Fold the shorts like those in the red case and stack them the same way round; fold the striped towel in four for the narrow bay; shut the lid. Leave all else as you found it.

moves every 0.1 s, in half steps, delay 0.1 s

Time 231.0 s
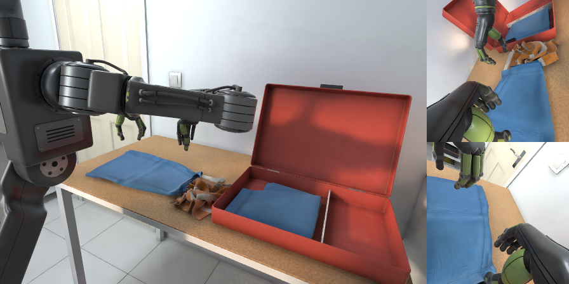C519 R475577481500600500467500594047t515516625i521578625m504578625r487579622l472580609e513523389 L419573487500600500403500476048t515484624i521422625m504422625r487421622l473419610e327536511

R469490499500536500500 L440498552502464501500
R469490496500536500500 L442498553502464501500
R466490494500536500500 L447500552500464500500
R464492493500536500500 L450500551500464500500
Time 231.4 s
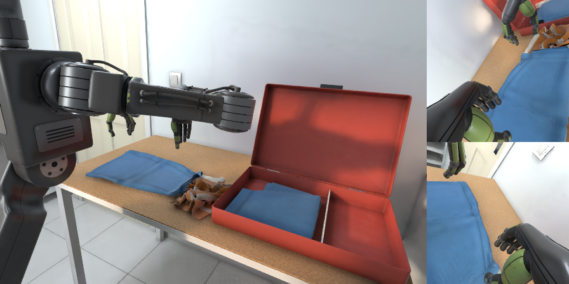C519 R469575481500600500493500600049t515515625i521579625m504580625r487580622l472582609e513524392 L406573499500600500413500451050t515485624i521421625m504420625r487420622l473418610e312533508

R463494490500536500500 L454502549501466503500
R463494490500536500500 L459502545502466501500
R468494491500532500500e492504542 L469502537500470500500
R474496492500524500500 L477502528500476500500
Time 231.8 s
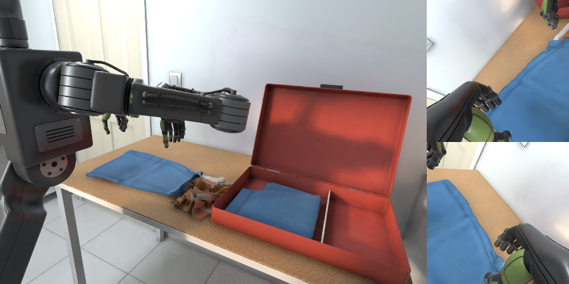C519 R461574479501600500519500598049t515515625i521579625m504580625r487580622l472582609e511526400 L397573510500600500428500430050t515485624i521421625m504420625r487420622l473418610e304532505

R483498493500514500500 L486502517500484500500
R493500496499506502500
hold
hold
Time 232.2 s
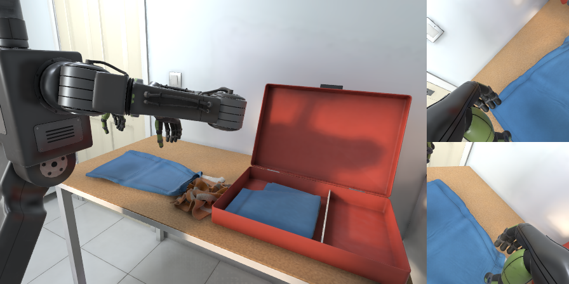C519 R458574479500600500529500596049t515515625i521579625m504580625r487580622l472582609e510527405 L395574513500600500435500424050t515485624i521421625m504420625r487420622l473418610e302532504

R499498497
hold
hold
R501498496 L502498497
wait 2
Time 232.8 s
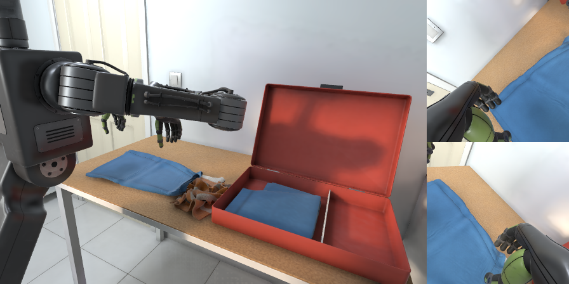C519 R458574478500600499529501596049t515515625i521579625m504580625r487580622l472582609e510527405 L395574513500600500435500424050t515485624i521421625m504420625r487420622l473418610e302532504

hold
R505508503501504498500m500499500r500499500l500499500 L497508512502498501500m500501500r500501500l500501499
R513520509503508499500t500502500r500498500l500498500 L496518528502496501500t500499500m501500500r500502500l500502499
R523532513502512501500t500501500i500499500m500498500 L497532546501494498500t501494500i500503500m500501500
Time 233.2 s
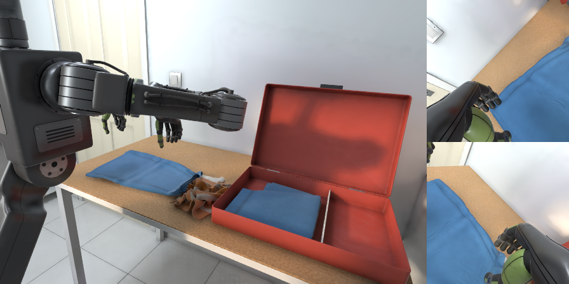C519 R459575478500600500530500596049t515515625i521579625m504579625r487580622l472582609e510527405 L395575514500600500435500424049t515485624i521421625m504421625r487420622l473418609e302532504

R531538518501516498500i500499500m500499500r500498500l500498500 L495540559501492498500t500498500m500503500r500502500l499501500
R533544519501518498500t500505500i500497500m500498500 L493546562503492499500t501493499i500504500e499506497
R530546520503520499500t500503500i500497500m500497500r500498500l500498500 L496546562503490499500t500499500i500502500m500503500r500502500l500502500
R528548519503520499500t501508499i500496500 L498546558502490497500t500495500i500503500m500501500
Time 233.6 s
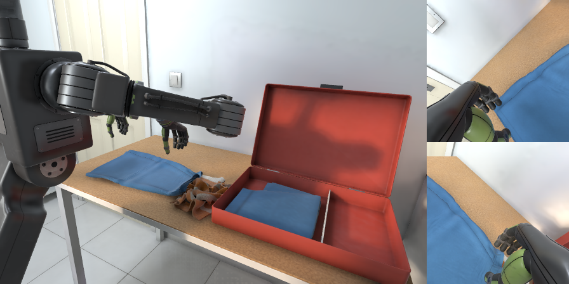C519 R465583482501600501540499592046t515517625i521578625m504578625r487578622l472580609e509531405 L394583526500600501439501420043t515481624i521424625m504423625r487422622l472420609e302534503

R526550519503522499500t500501500m500498500r500498500l500498500 L499550557504488498500t500502500i499500500r500502500l500502500
R521552519504522498500t500504500i500498500 L504554553504488498500t500501500i500501500m500501500
R516556520504520498500t500497500e484528521 L508556546503490499500
R513560520503518499500t500498500 L513560542503492499500l500501500
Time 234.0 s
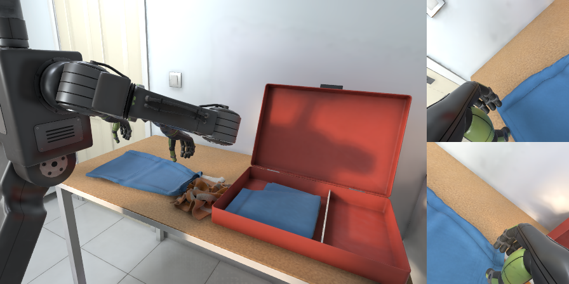C519 R471595487502600502554497584038t515521624i521574625m504575625r487576622l472578609e507538407 L395595539502600502446503416040t515480624i521426625m504424625r487424622l472422609e305539503

R511560519503514499500 L516560537504492498500
R507552514503512499500 L516552523
R503538507501510498500i500501500 L512536510503496499500
R502518501 L506518502
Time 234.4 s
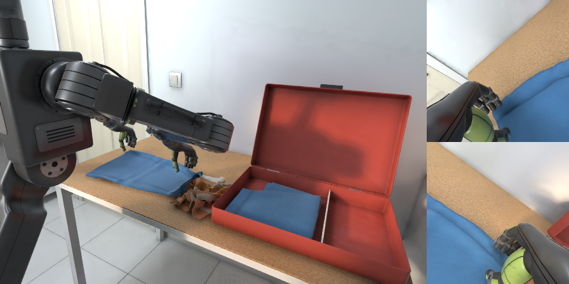C519 R474608491502600503563496577039t515520624i521574625m504575625r487575622l472577609e503545411 L398608547502600504451504413039t515480624i521426625m504425625r487425622l472423609e311545503

R501504498501502498500
hold
hold
R502508501 L498508499
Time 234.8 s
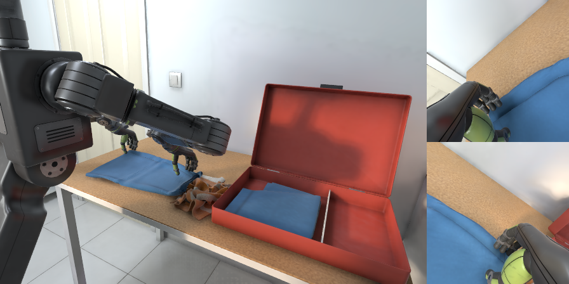C519 R474610492504600504565495576040t515520624i521575625m504575625r487575622l472577609e501546411 L399610547502600505452505412039t515480624i521426625m504425625r487425622l472423609e313547503

R506518506 L498518499
R507522507 L498524499
R506520506r500496500l500496500 L498522499r500503500l500503500
R502512501t500506499i500497499m500498499r500494500l500494500 L498512496t500493499i500504500m500502500r500506500l500506500
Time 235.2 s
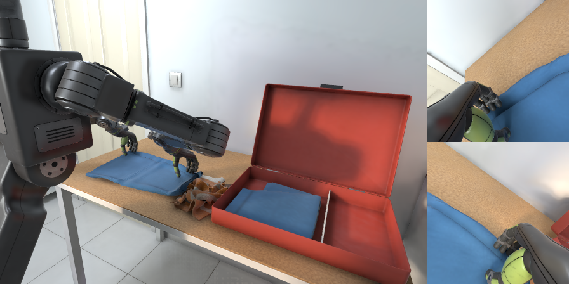C519 R475614493504600504565495576040t515520624i521575625m504575625r487575622l472577609e501548412 L398614548502600505452505412039t515480624i521426625m504425625r487425622l472423609e313548502

R498502496t501516497i500492499m500495499 L494504494t502482496i500509498m500505499e499496502
R497500493t502526493i500487497m500493498 L494504494t503472492i499514497m500508498r500504500
R497500493t503526491i499486497m500492498r500498500l500498500 L495502497t503473492i499513497m500508498r500503500l500503500
R496498495t502518493i499489497m500492498r500496500l500496500e502494501 L496502495i500510498m500507499r500504500l500504500
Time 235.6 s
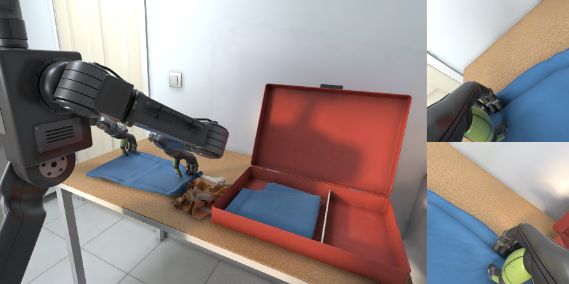C519 R475615493504600504565495576019t516534622i521567624m504570624r487569622l472572609e500549412 L398615547502600505452505413018t516465621i521435624m504430624r487431622l472429609e313548503

R494498494t501509497i500492499m500494499r500495500l500495500 L495498492t501492497i500507498m500506499r500505500l500505500
R494496494t500507499i500493499m500495500r500495500l500494500 L497496491t501492498i500509498m500505500r500506500l500505500
R495498492t500508498i500492498m500496500r500495500l500495500 L497496491m500505500r500505500l500505500
R497498493t501509497i500490497m500495500r500495500l500495500 L497496493t501491497i500511497m500504500r500504500l500504500
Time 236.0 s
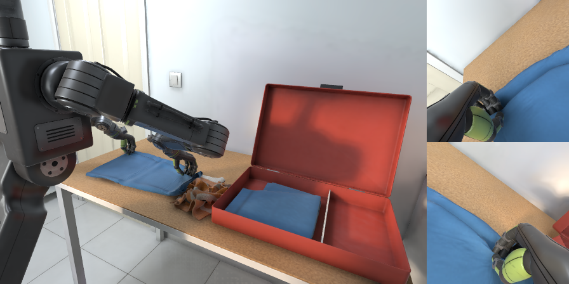C519 R474616492504600504565495576000t517547618i521560623m504562623r487564622l472566609e500548412 L397616546502600505452505412000t517453618i521440623m504438623r487436622l472434609e312548502

R497498493t501509496i500489497r500495500l500496500 L497498493t501489495i500512496m500504499r500504500l500504500
R496498495t501510495i499488496m500496499l500497500 L497498493i499513496m500504499r500504500l500504500
R494498494t501511495i499487496m500496499r500497500l500497500 L497498493t501488495i499513496
R494498494t501512495 L495498492i499514496r500502500l500502500
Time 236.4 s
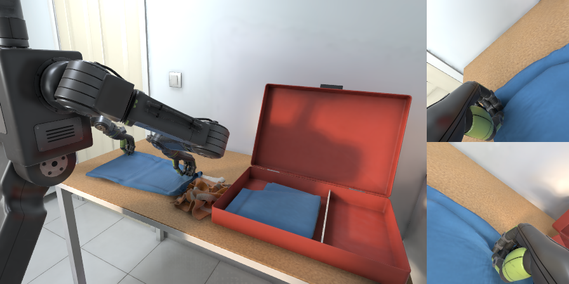C519 R474615491504600504565495576000t517548619i521560624m504558623r487559622l472561609e500548411 L397616545502600505452505412000t517452619i521440624m504442623r487442622l472439609e312548502

R495498492m501496499r500498500l500498500 L495498492t501487494i499514495m500504499r500502500l500502500
Rt501513494i499486495m501496499r500498500l500498500 Lt501486494i499515495r500502500l500502500
Rt501513494i499485495m500495499r500498500l500498500 Lm501505499r500502500l500502500
Rr500498500 Li499516494l500502500
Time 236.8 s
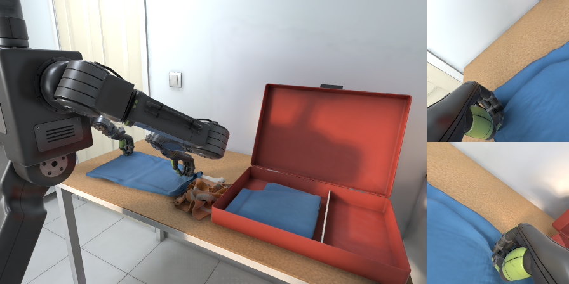C519 R473615490504600504565495576000t517548619i521560625m504556623r487556622l472558609e500548411 L396615544502600505452505413000t516452619i521441625m504443623r487444622l472442609e311548501

Rt501514493i499485494l500499500 Lt502485493i498517494m501506498r500502500l500502500
Rt501515493i499484494m501495498r500498500l500498500
Ll500501500
Lt502484492i500518493m500506498r500502500l500501500
Rt501516492i499483494r500499500 Ll500501500
Rl500499500 Lm500507497l500501500
Rm500494498 Lt502483492
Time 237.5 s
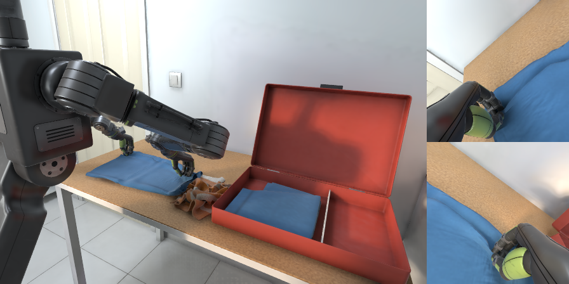C519 R473615490504600504565495576000t518548620i521559626m505555624r487553622l473555609e500548411 L396615544502600505452505412000t517452620i522442626m504444624r487448622l472446609e311548501

R498496499i499483493r500499500 L499496497l500501500
R500490500 L501492498
R500484500t501517491l500499500 L502484501
R502478501 L503476502i497518493
R504476505 L502474504
